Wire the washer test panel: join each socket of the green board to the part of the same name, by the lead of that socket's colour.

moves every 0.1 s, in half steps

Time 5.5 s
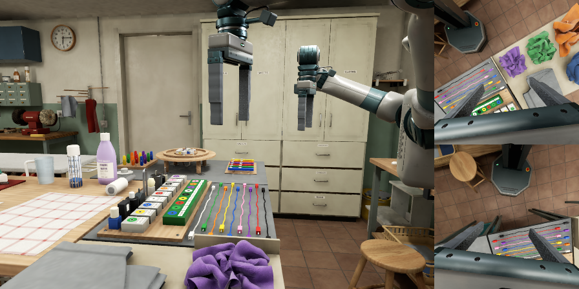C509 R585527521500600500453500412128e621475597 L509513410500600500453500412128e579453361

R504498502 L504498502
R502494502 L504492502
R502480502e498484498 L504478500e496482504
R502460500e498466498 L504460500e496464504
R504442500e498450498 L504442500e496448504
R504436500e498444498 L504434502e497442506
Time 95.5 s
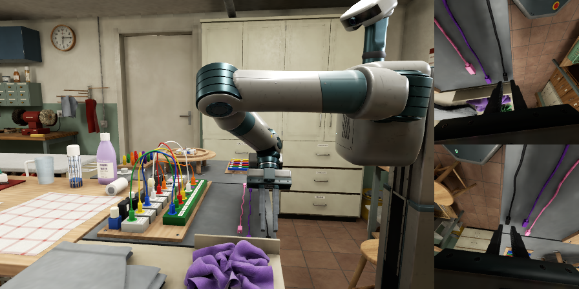C509 R550589544508578562401500512022e524491570 L537589434492578438599500487022e503495413

hold
L502500500
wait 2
R502510499 L502508499
R501520496e497512489 L501518496
R501526496 L501526496
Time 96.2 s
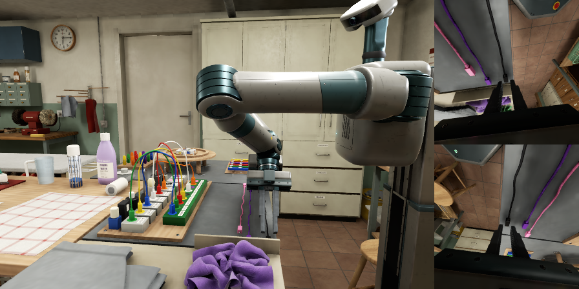C509 R550591544508578562401500512022e524492570 L536591434492578438599500487022e503496414

R501526496 L500528498
R502522499 L502524499
R502518499500500500500 L502518500
R502512500 L502512500
R502508500
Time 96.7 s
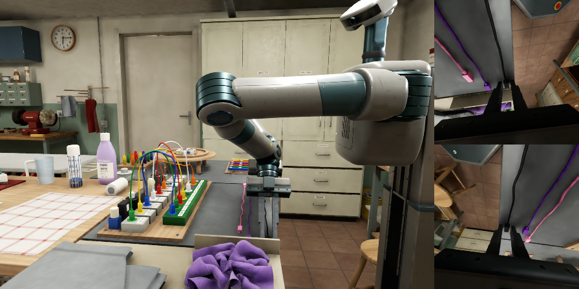C509 R550595543508578562401500512022e524496568 L536595434492578438599500487022e503500414

hold
hold
hold
R502498500500500500478 L502500500500500500478
hold
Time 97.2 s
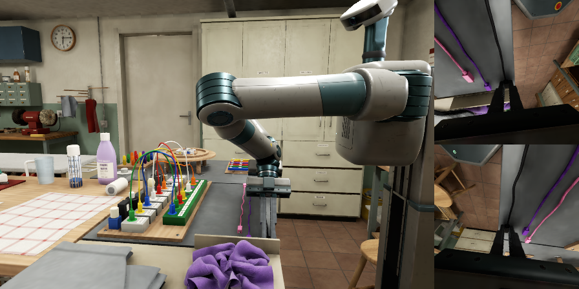C509 R550595543508578562401500512012e524496568 L536595434492578438599500487012e503500414

hold
hold
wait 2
R502480499494500501500 L502480500506500499500
R499460498487500503500 L501460504515498497500
R481438502474500504500 L491440512525492498500
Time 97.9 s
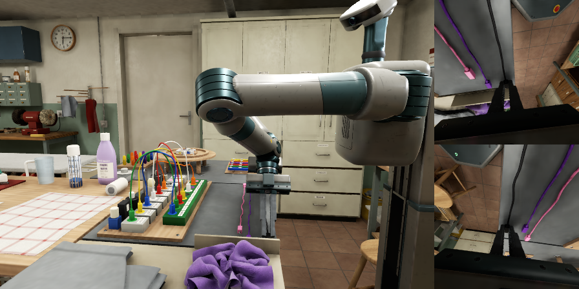C509 R550592543507580559401500512012e524494571 L536592434493581441599500488012e503498412

R464430506466502504500 L480434522533484498500e518424401
R444434511460502505500 L465438533539478499500
R431442514458502504500 L457448541542474498500
R420452516459502507500 L452458544541470500500
R416456517459502507500 L450464546541468502500
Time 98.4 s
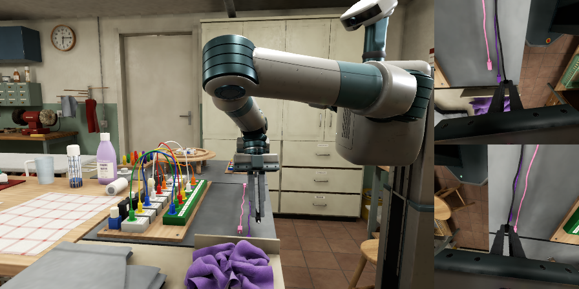C509 R537580545505594534401501514012e537480596 L528581441502594465600499505012e508485391

R413462518461502507500e580484604 L447470547540468506500
R413464520461502507500e578492593 L447474547537466507500
R411468520461502507500e571504581 L447476549537466509500
R411470518461502507500e565514571 L447478549537466509500
R409472517461502507500e556518559 L446480553538466511500
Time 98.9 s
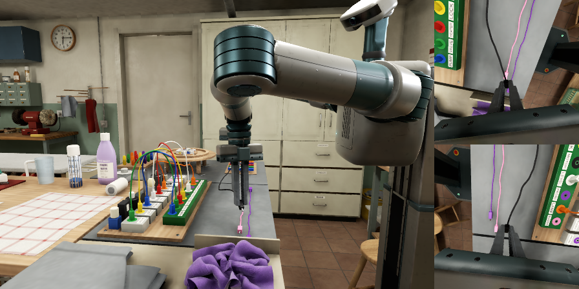C509 R520573549502600509401501515012e553479615 L518576450503599489597500526012e514484376

R409474517461502507500 L448482555536466513500
R410474515461502507500 L448482555536466515500
R410476513461504509500 L447482557535466517500
R410478513463504510500 L447484559535466519500
R409478511463504510500 L446486563534466521500e502518490
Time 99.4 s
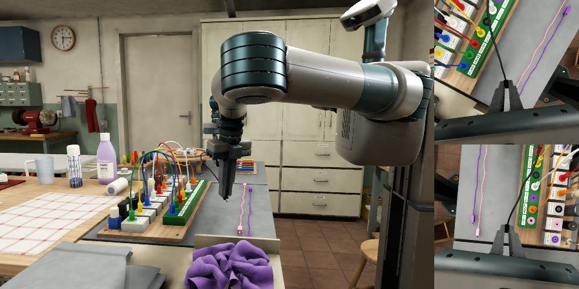C509 R499568552497598479401501517012e561484624 L506573463491598516586500551012e517488370

R410480507463502508500 L445486565532466522500
R408484505463502508500 L446486569531466524500
R408486498463502508500 L448488572529466525500
R407490494463504510500 L445488575529466525500
R409492486463504510500 L444490577526466527500
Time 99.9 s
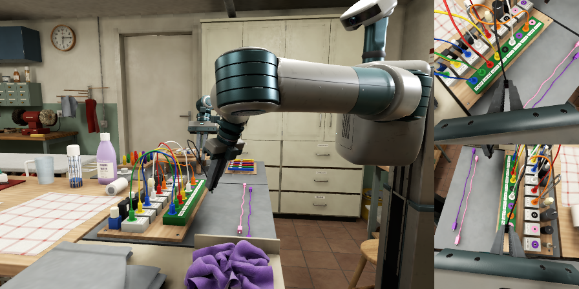C509 R480565553492588454402501518012e560493624 L494570478469590531571500571012e515493373

R408496480463504510500 L443492581526466529500
R409500470465504508500 L443494581525464531500
R408506461465504508500e450558451 L441496582523464532500e468558583
R410514454467502509500e444562441 L439502584521464532500e469562593
R414524448467502509500e442568433 L437506582519466533500e473564605
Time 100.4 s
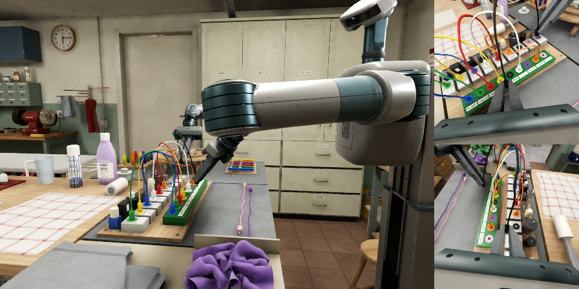C509 R461567546487574434402501520012e552505616 L481570495443575533551500586012e508504388

R422538446469502507500 L438518571517468531500e481570596
R436550452474504506500 L443530558514474528500
R459554465 L461540536508482518500
R480550481 L480544516503492511500
R496534491 L495534503
